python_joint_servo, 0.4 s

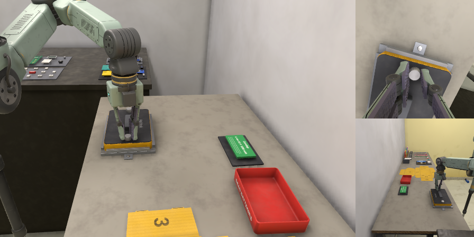R joints -80 112 80 138 67 80 -163, 535 34 61, 0 0 -100, -96 -27 0, 18. Torso joints 614. Base. Camera 566 -630 459, 14 87 -47, 99 -14 3
arm.servo_j([-1.395, 1.959, 1.391, 2.404, 1.175, 1.400, -2.853])
arm.gripper.move(0.018)
torso.move(0.614)
base.move(0.000, 0.000, 0.000)

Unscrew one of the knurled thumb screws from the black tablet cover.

arm.servo_j([-1.377, 1.884, 1.367, 2.402, 1.210, 1.473, -2.430])
arm.gripper.move(0.033)
